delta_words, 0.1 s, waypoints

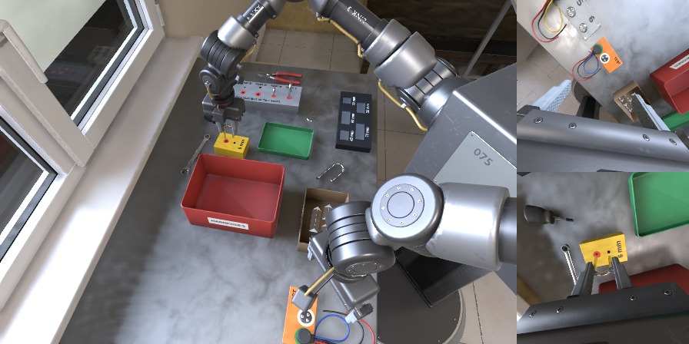R -121 746 663, 0 100 0, 96 0 -29, 33. L 109 588 154, 0 100 0, -45 0 90, 110. Camera 846, -3 83 56, 100 4 0

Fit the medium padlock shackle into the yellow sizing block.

R down 4 tipaway 0 close 33 L away 1 tipaway 0
